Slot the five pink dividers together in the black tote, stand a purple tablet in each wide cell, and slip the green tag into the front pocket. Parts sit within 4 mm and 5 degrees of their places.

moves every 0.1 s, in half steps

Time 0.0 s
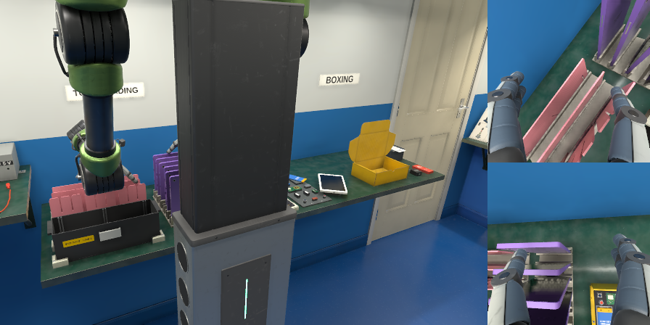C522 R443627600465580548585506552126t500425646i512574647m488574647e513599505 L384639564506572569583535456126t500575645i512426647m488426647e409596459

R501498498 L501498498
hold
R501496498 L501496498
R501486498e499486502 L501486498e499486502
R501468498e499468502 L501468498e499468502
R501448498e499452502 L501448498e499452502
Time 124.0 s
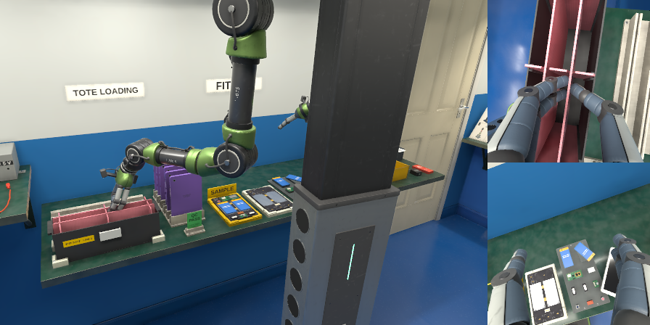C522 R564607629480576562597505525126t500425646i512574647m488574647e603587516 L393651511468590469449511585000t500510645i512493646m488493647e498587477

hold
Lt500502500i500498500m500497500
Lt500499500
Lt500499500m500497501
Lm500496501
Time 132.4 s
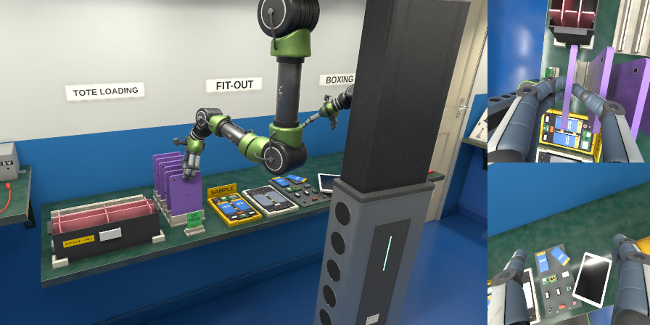C522 R592607639480576562597505525126t500425646i512574647m488574647e631587526 L452632543478593471450514585003t500511644i512491646m488491646e532587482

L501440498
L500422497t500473484
L498400496
L495386493
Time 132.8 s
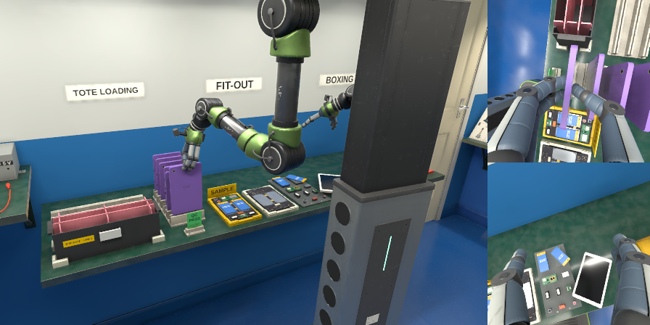C522 R592607639480576562597505525126t500425646i512574647m488574647e631587526 L451622543477593471450514585002t500511644i512491646m488491646e531587483

L486374486
L473372476
L448396456
L423426439
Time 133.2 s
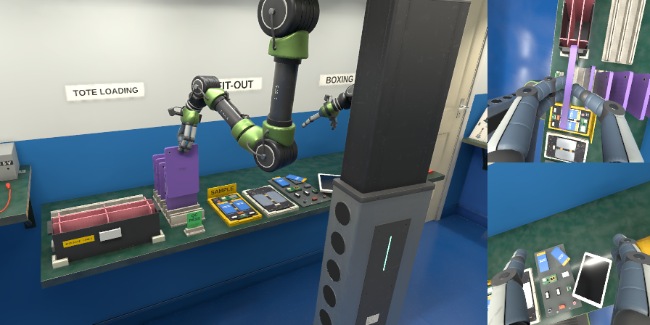C522 R592607639480576562597505525126t500425646i512574647m488574647e631587526 L448603540477593471450514585002t500511644i512491646m488491646e526587488

L401458422
L390478413
L386492409
L386496409
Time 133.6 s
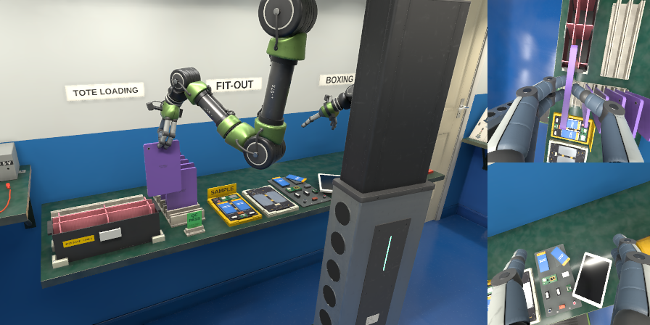C522 R592607639480576562597505525126t500425646i512574647m488574647e631587526 L434598530478593471450514585002t500511644i512491646m488491646e518587492

L386498409
L386496409
L386498409
L386496409
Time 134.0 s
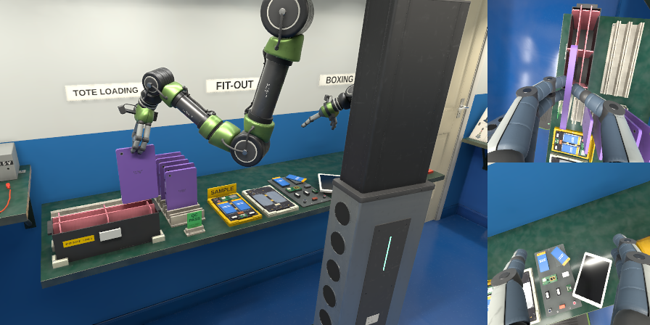C522 R592607639480576562597505525126t500425646i512574647m488574647e631587526 L413598514478593471450515585002t500511644i512491646m488491646e507585493

L387498408
L387496408
L389496409
L390496413
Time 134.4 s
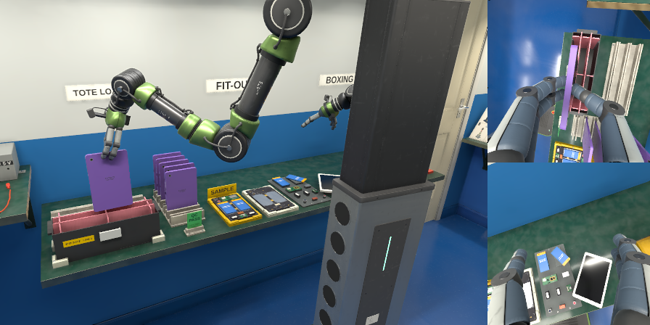C522 R592607639480576562597505525126t500425646i512574647m488574647e631587526 L397598502478593471450515585002t500511644i512491646m488491646e493581491

L401498422
L418500432
L446504455
L471508472
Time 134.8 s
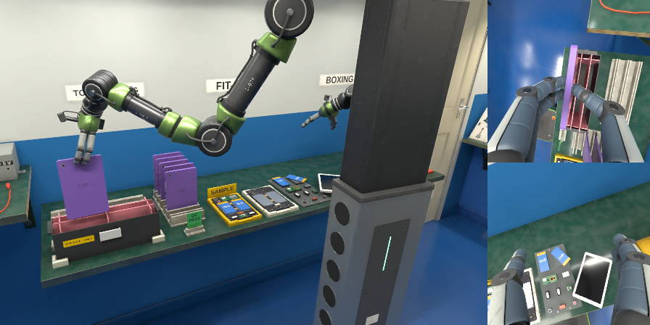C522 R592607639480576562597505525126t500425646i512574647m488574647e631587526 L380599489478593471450515585002t500511644i512491646m488491646e482575488

hold
L499504494
hold
L503498500
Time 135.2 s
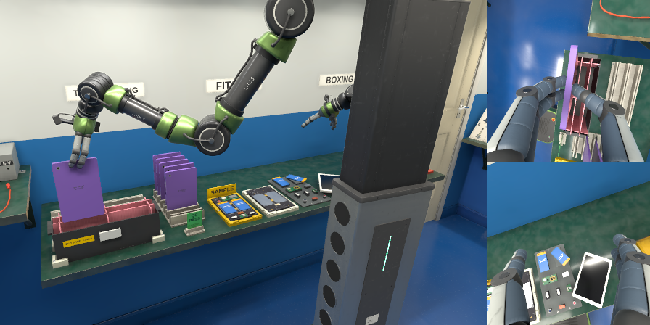C522 R592607639480576562597505525126t500425646i512574647m488574647e631587526 L379600488478593471450514585002t500511644i512491646m488491646e481575487

hold
hold
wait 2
L506494499
hold
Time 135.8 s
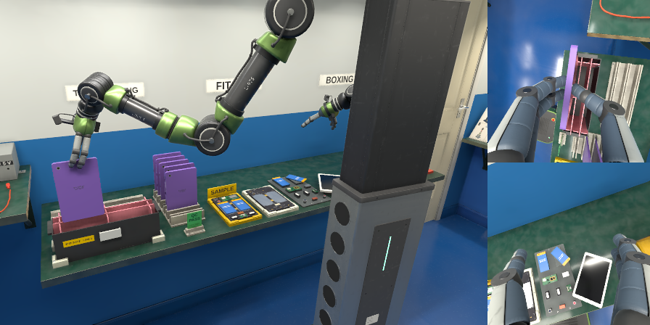C522 R592607639480576562597505525126t500425646i512574647m488574647e631587526 L379600488478593471450514585002t500511644i512491646m488491646e481575487

hold
hold
hold
L504510498
L504524498
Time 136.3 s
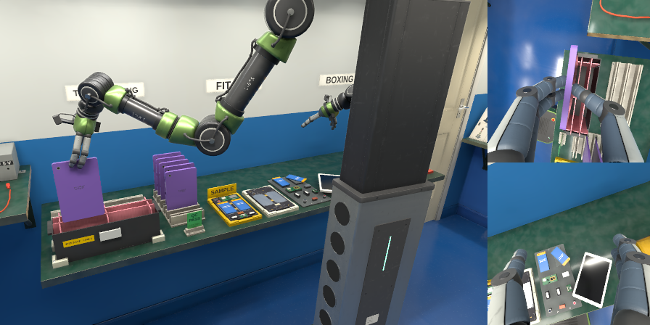C522 R592607639480576562597505525126t500425646i512574647m488574647e631587526 L379600488478593471450514585002t500511644i512491646m488491646e482575487

L505544497499500502500
L505556497t500474485i500524487m500523488
L505572497
L504584498
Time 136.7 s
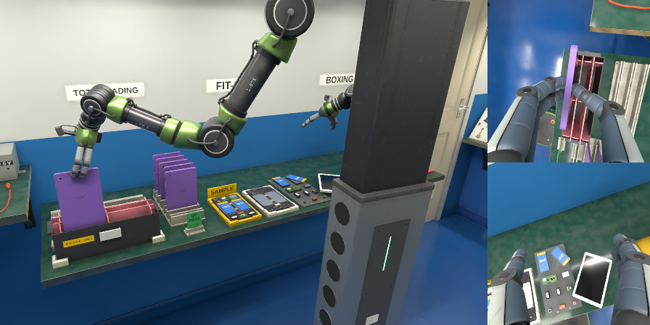C522 R592607639480576562597505525126t500425646i512574647m488574647e631587526 L379610488477593470450515585002t500511644i512491646m488491646e484576487

L503594500
L503596500
L503582500
L504566498
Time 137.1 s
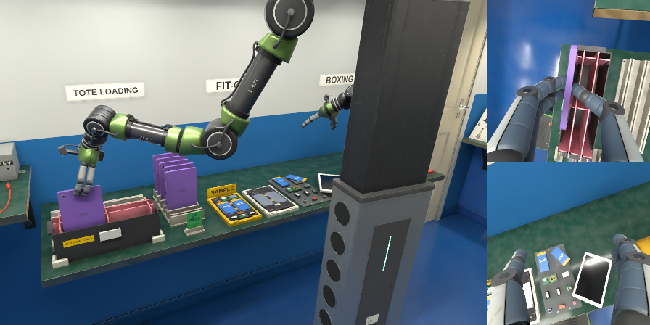C522 R592607639480576562597505525126t500425646i512574647m488574647e631587526 L379625488477593470449515585002t500511644i512491646m488491646e487578487

L504544498
L504528498
hold
hold
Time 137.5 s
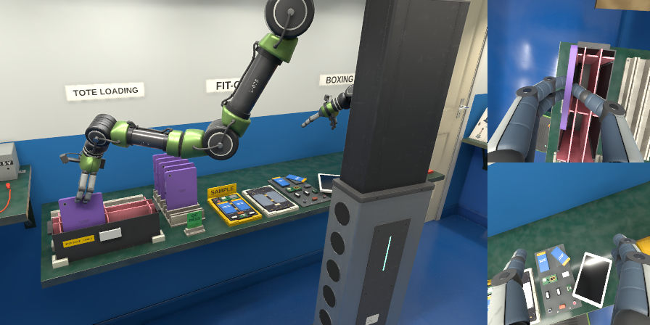C522 R592607639480576562597505525126t500425646i512574647m488574647e631587526 L379629488477593470449515585002t500511644i512491646m488491646e487578487

L503500500
hold
hold
hold
L503502500
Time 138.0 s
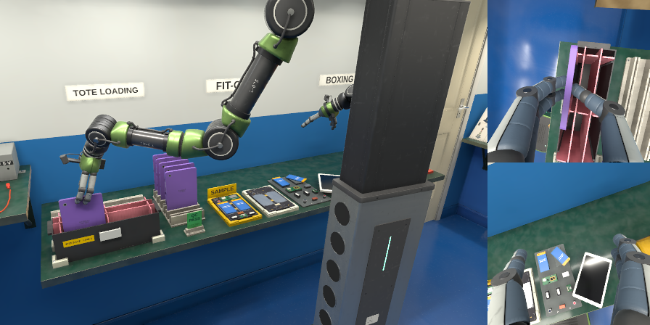C522 R592607639480576562597505525126t500425646i512574647m488574647e631587526 L379630488477593470450515585002t500511644i512491646m488491646e487578487

L503506500
L503510500
L503510500
L503510500
